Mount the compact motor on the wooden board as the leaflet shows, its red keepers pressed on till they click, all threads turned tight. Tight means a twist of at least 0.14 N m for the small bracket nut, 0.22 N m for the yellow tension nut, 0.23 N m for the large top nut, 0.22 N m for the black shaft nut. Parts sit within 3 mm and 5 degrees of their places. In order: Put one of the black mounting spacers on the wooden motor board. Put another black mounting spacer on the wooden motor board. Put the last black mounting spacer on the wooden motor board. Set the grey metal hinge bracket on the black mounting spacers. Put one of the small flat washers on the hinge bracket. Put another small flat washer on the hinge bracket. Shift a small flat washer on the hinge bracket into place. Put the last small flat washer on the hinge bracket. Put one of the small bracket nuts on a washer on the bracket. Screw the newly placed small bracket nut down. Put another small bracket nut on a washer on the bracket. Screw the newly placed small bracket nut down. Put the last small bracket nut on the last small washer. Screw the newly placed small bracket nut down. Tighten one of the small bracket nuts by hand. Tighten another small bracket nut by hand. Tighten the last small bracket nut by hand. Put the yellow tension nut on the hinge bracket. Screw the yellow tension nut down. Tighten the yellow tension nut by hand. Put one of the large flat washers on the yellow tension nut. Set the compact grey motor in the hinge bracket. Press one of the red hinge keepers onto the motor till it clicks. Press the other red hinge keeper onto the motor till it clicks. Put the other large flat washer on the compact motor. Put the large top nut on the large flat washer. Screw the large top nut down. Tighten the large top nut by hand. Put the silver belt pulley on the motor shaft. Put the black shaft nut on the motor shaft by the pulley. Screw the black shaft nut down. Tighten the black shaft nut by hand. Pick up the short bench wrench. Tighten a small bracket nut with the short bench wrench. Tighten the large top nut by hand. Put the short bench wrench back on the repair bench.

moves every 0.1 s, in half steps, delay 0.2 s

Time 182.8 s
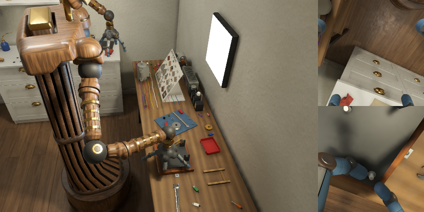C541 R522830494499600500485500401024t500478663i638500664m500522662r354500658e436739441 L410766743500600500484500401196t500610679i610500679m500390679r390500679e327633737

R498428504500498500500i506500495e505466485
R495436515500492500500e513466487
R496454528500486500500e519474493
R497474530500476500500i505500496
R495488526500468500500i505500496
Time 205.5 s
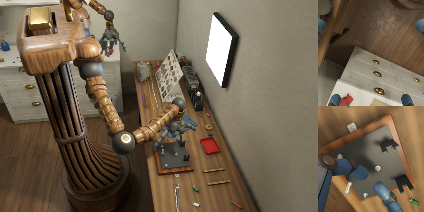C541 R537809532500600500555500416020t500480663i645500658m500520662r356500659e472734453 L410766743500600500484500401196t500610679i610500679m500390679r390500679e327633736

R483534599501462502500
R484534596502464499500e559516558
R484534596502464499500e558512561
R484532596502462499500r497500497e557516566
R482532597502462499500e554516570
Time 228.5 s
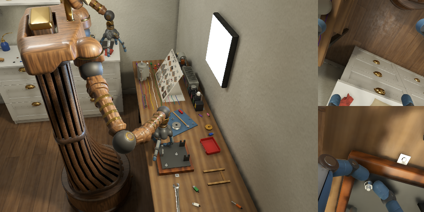C541 R515832535500600499595500468018t500482663i646500658m502519664r354500657e467731448 L411767743500600499484499401196t500610679i610500679m500390679r390500679e327633737

R542500512m497498498
R527500549
R500500558m499500500
R476500538
R455500488e472492482
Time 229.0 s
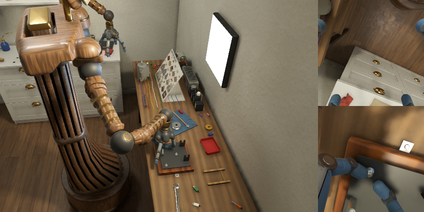C541 R519832533499600500595501468019t500479664i646500658m500518663r354500657e469731450 L410766742500600500484500401196t500610679i610500679m500390679r390500679e327633737

R468498451
R497498441
R526500466m489496498
R543500509m493497498
R527502544m499499499
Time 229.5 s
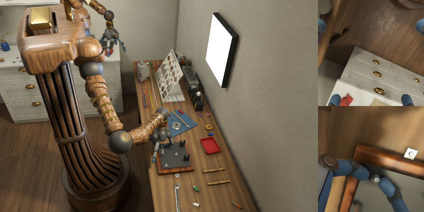C541 R515832529500600499595500468018t500482663i646500658m502520664r354500657e464728446 L410766743500600499484500401196t500610679i610500679m500390679r390500679e327633736

R502500562t500499499m501502500e538518528
R495500545m501503500
R488498496
R486494473
R487494475
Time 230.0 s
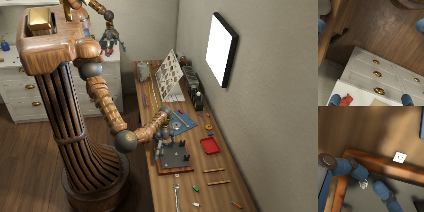C541 R518832536499600499595500468021t500479663i646500658m500520663r354500657e470730450 L411767743500600500484499401196t500610679i610500679m500390679r390500679e327633737

R493498485
R499500494
hold
hold
R498482501
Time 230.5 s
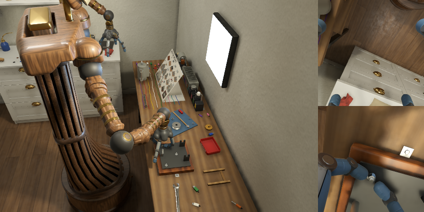C541 R517831532500600500595500468022t500479663i646500658m500521663r354500657e467729447 L410766743500600500484500401196t500610679i610500679m500390679r390500679e327633736

R497462499m500499500
R499440498
R503428505e515460493
R524434528500496500500e542466512
R546450552500492500500e567482534
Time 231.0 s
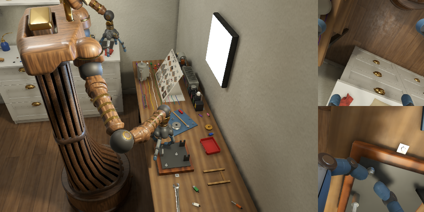C541 R517822532500600500595500468021t500479663i646500658m500520663r354500657e467723446 L410766743500600500484500401196t500610679i610500679m500390679r390500679e327633736

R561474566501492502500e582498553
R568494573501492502500e585506563
R569504575500492500500
R567502576499490498500
R567500576501490497500
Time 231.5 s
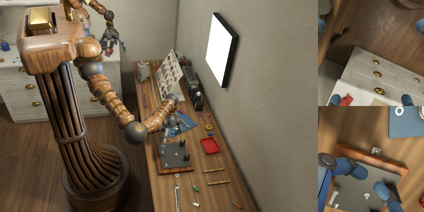C541 R532813549499600500597501474021t500479663i646500658m500520663r354500657e488722460 L410766743500600500484500401196t500610679i610500679m500390679r390500679e327633737

R566502574502492499500e566504574
R568504573502492499500e564500578
R571502574501490497500e559502581
R567502576501490497500e553504583
R567502576501490497500e549500585
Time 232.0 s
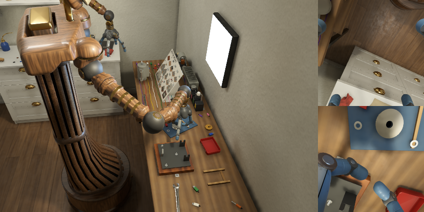C541 R551814570498600499599501483021t500479663i646500658m500520663r354500657e507723482 L410766743500600500484500401196t500610679i610500679m500390679r390500679e327633736

R568502573501490497500e544502588
R569504571501492497500e540500588
R559526562501492497500e531508586
R550550552502494496500
R529566529
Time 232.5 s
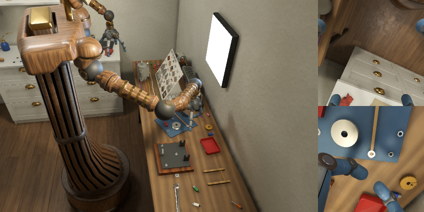C541 R568815589498600499600501491021t500479663i646500658m500520663r354500657e517723501 L410766743500600500484500401196t500610679i610500679m500390679r390500679e327633736

R509572506501498497500
R499560494e493528516
R498540492
R500518496
hold
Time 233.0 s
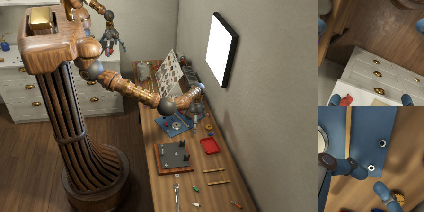C541 R575833596499600500600501494021t500479663i646500658m500520663r354500657e518732515 L410766743500600500484500401196t500610679i610500679m500390679r390500679e326633736

hold
hold
hold
hold
hold
R498498497
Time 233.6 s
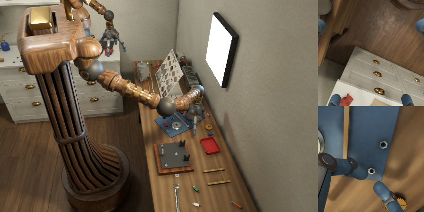C541 R575834596500600500600500494021t500479663i646500658m500520663r354500657e518732515 L410766743500600499484499401196t500610679i610500679m500390679r390500679e326633736

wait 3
R501510497
R499522498
R497526499
R499522498502502499500
R501520497
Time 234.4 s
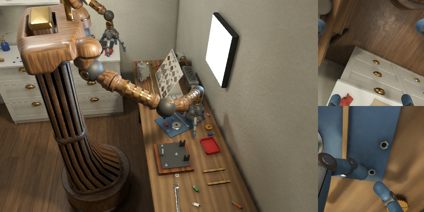C541 R575837596500600500600500494021t500479663i646500658m500520663r354500657e517735516 L410766743500600499484500401196t500610679i610500679m500390679r390500679e327633736

R498516497500500500500
R499508498
Rt500500501
Rm500501501
Rt500502501m500498501
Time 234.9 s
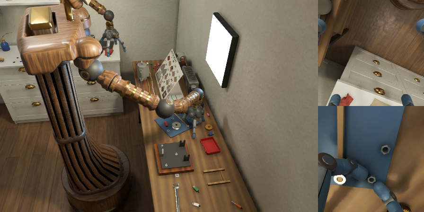C541 R575841596500600500600500494020t500480662i646500658m500520662r354500657e517737517 L410766743500600499484500401196t500610679i610500679m500390679r390500679e327633736

Rt500504501m500496501
Rt500504501
Rt500504500m500496500
Rt500505500m500496500
Rm500496501
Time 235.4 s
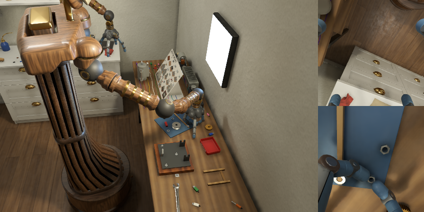C541 R575841596500600500600500494011t500485662i646500658m500515662r354500657e517737517 L410766743500600499484499401196t500610679i610500679m500390679r390500679e327633736

Rt500500499m500499499r501500501
R498504497t500501498i494500505m500496497r506500505
Ri492500506m500496496r507500506
Rt500503499i492500506m500496498r508500506
Ri492500506r508500506
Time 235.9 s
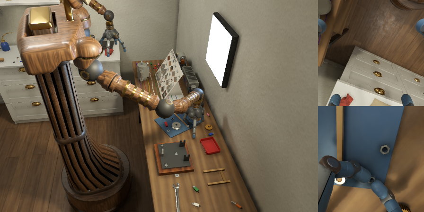C541 R576841596500600500600500494008t500486662i643500660m500514662r357500660e517737517 L410767743500600499484499401196t500610679i610500679m500390679r390500679e327633736

Ri493500505r508500506
Rt500502499i493500505r508500505
Ri493500505r508500505
R500500496i494500504r507500504
R498498497i495500503
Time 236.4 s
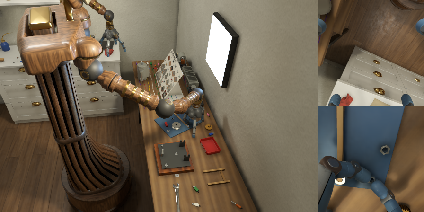C541 R575841596500600500600500494007t500487662i630500669m500514662r371500670e517737517 L410766743500600499484499401196t500610679i610500679m500390679r390500679e327633736

R498496497
hold
R501494497
hold
R499494498i498500501m500496498r502500501
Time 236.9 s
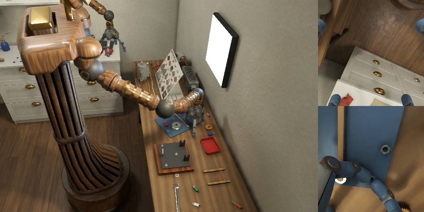C541 R575841596500600500600500494007t500487662i626500672m500513662r374500672e517736517 L410766743500600499484499401196t500610679i610500679m500390679r390500679e327633736

R498494497t500503498i496500502m500495497r504500502
R498494497i494500503r506500503
R499494498i494500503r506500503
R499494498i495500503r505500503
R499494498i496500502r504500502
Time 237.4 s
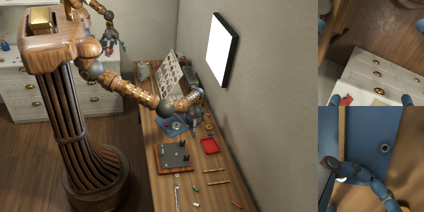C541 R575839596500600500600500494007t500487662i620500675m500513662r380500675e517736516 L410766743500600499484499401196t500610679i610500679m500390679r390500679e326633736

R499494498e505492504
R499492498
R498488497
R498480497
R499460498500496500500
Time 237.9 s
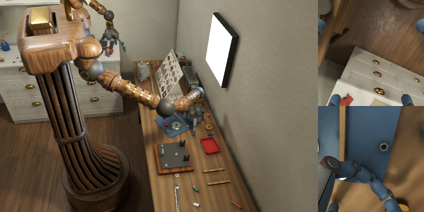C541 R575838596500600500600500494007t500487662i616500677m500513662r384500677e517734516 L410766743500600499484499401196t500610679i610500679m500390679r390500679e326633736

R498440497500492500500
R493422488501490502500e508458474
R486416473501488502500e504452460
R473432444500486500500e491462435
R460460419500484500500e475480417
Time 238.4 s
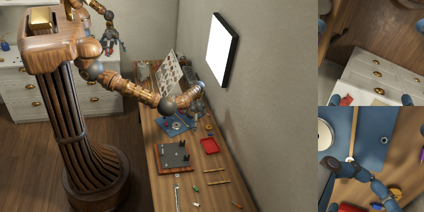C541 R575823595500600500600500500007t500487662i616500677m500513662r384500677e519728511 L410767743500600499484499401196t500610679i610500679m500390679r390500679e326633736

R454480404501484502500e464490410
R453486402499486503500e460486412
R453490402499486503500e454488413
R453490402499486503500e451484415
R451488404499486503500e449480419
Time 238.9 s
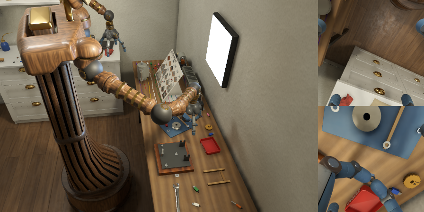C541 R562814570500600500599500516007t500487662i616500677m500513662r384500677e509720483 L410766743500600499484499401196t500610679i610500679m500390679r390500679e326633736

R451488404498486501500
R451488404498488501500
R453488402501488502500
R451488404501486502500e432474431
R452488405498486501500e434470437
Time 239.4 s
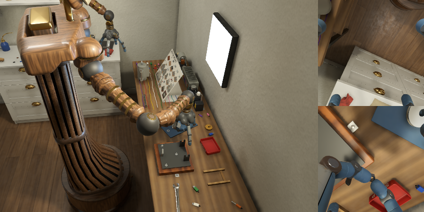C541 R549811544500600500596500528007t500487662i616500677m500513662r384500677e491716460 L410766743500600499484499401196t500610679i610500679m500390679r390500679e327633736

R452486405498486501500e430474442
R450488406499488503500e424476443
R452486405499488503500e424468448
R453488407500486500500e419468451
R452488405500486500500e417466456
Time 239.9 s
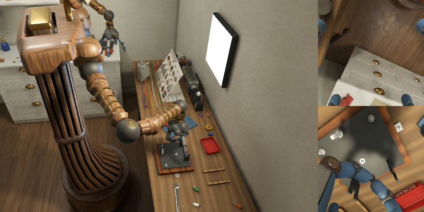C541 R536807518500600500591500541007t500487662i616500677m500513662r384500677e470707443 L410766743500600500484500401196t500610679i610500679m500390679r390500679e327633736

R453492407498486501500
R455510415498486501500
R462536430500484500500
R479558457500486500500
R492570484498488501500
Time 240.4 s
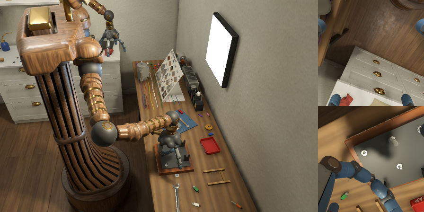C541 R524809494500600501584500554007t500487662i616500677m500513662r384500677e448703434 L410766743500600500484500401196t500610679i610500679m500390679r390500679e327633737

R499560498498492501500
R499540503500496500500
R497518502e507506503
hold
R497496499
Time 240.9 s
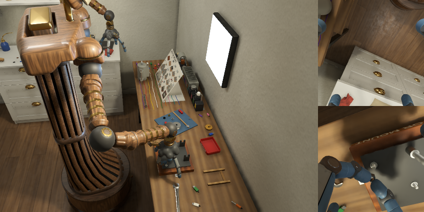C541 R524823492499600501581500559007t500487662i616500677m500513662r384500677e448710435 L411766743500600500484500401196t500610679i610500679m500390679r390500679e327633737

hold
hold
hold
R498500501
R499500503
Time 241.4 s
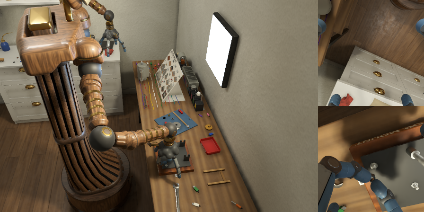C541 R524823492499600500581500559007t500487662i616500677m500513662r384500677e448710435 L410766743500600500484500401196t500610679i610500679m500390679r390500679e327633737

hold
hold
hold
R495508503499498498500
R492518507
R492518507
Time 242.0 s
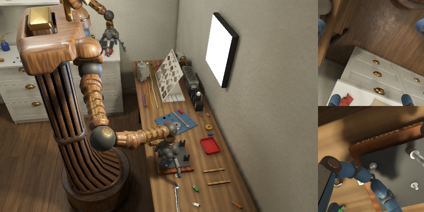C541 R524823492500600500581500559007t500487662i616500677m500513662r384500677e449710435 L410766743500600500484500401196t500610679i610500679m500390679r390500679e327633737

R495514503
R497512502
R497510499
R497512499
R497512499m499497498
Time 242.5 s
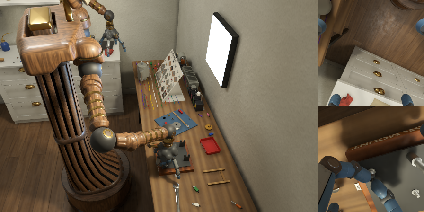C541 R523828494500600500580500560007t500487662i616500677m500513662r384500677e449713435 L410766743500600500484500401196t500610679i610500679m500390679r390500679e327633737

R497508499t500501499m500499499
Rt500499500m501500500
Rt500498501m500501500
Rt500497501m500502500
Rt500497500m500503500
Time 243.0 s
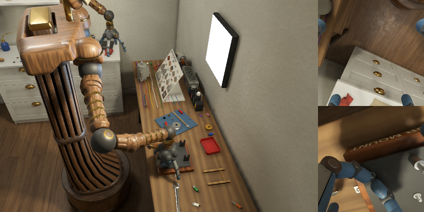C541 R523830494500600500580500560007t500487662i616500677m500514662r384500677e449714436 L410766743500600500484500401196t500610679i610500679m500390679r390500679e327633737

Rt500495500i505500497m500505500r495500497
Ri516500491r484500492
Ri520500488r483500490
Ri519500488m500502501r481500488
Rt500499500i514500490r485500489
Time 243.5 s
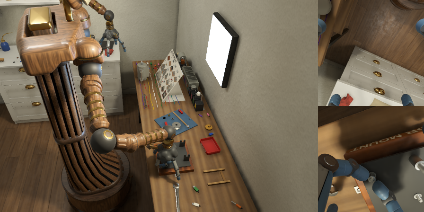C541 R523830494500600500580500560018t500481662i626500671m500519662r373500672e449715436 L410766743500600500484500401196t500610679i610500679m500390679r390500679e327633737

Ri509500493r489500492
Ri506500495r494500495
hold
hold
R489504513t500501499m500498498
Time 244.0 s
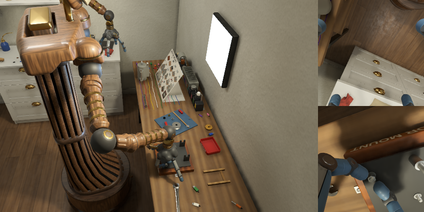C541 R523830494500600500580500560021t500480663i645500658m500520663r355500658e449715436 L410766743500600500484500401196t500610679i610500679m500390679r390500679e327633737

R482508520t500507496i496500504m500489493r502500502
R481504495t500501499i500499500m500497498r500500499
R490500464t500507496i496500504m500489494r502500502
R519498458t500498503i501500498m499504504r498500498
R544500469498500501500i503500497m496502503
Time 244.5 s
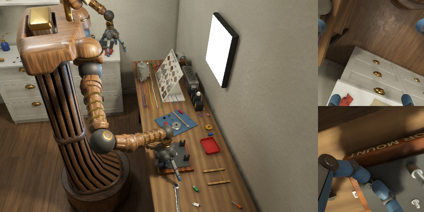C541 R520831494500600500580499560014t500484660i643500660m506517661r357500661e446715435 L410766743500600500484500401196t500610679i610500679m500390679r390500679e327633737

R540502501m487503503e541500513
R510502540e536506513
R474498546m498499500e507506503
R449496531m500499499
R460498492t500504497m501499499
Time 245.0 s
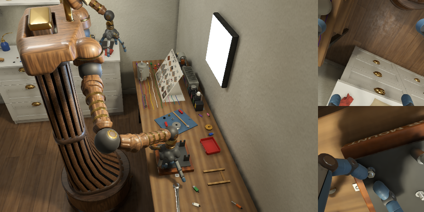C541 R524831495499600499580501560021t500478665i646500658m499519664r356500660e452715437 L411766742500600500484500401196t500610679i610500679m500390679r390500679e327633736

R487498456t500501499
R525498452
R549500468
R538502505m495496498
R509502546m498498499e533506513
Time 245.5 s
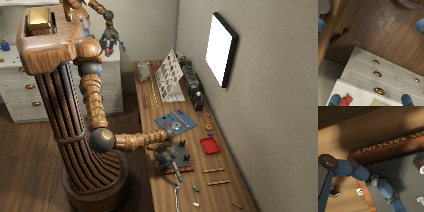C541 R525831490500600500580500560018t500482663i646500658m502520664r356500660e449714436 L410766743500600499484499401196t500610679i610500679m500390679r390500679e327633737

R472498547
R447496532
R458498493t500505497
R488498453t500501499
R525500452
